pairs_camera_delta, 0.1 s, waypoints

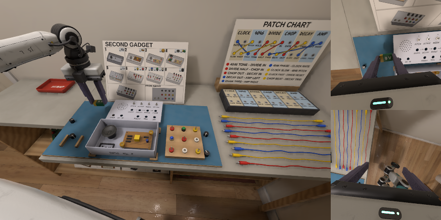R 437 129 158, 0 71 70, 3 70 -71, 128. L -300 -41 567, 0 71 71, 100 0 0, 47. Base. Camera 456, 0 -71 -70

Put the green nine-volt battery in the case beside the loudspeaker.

R: position x=+1 y=+0 z=+0 rotation rx=-0.2 ry=-0.2 rz=+0.0 | L: position x=+4 y=+7 z=-17 rotation rx=-0.4 ry=+0.3 rz=+0.2 grip=-10 | base forward=+0 left=+0 turn_left=+0.0
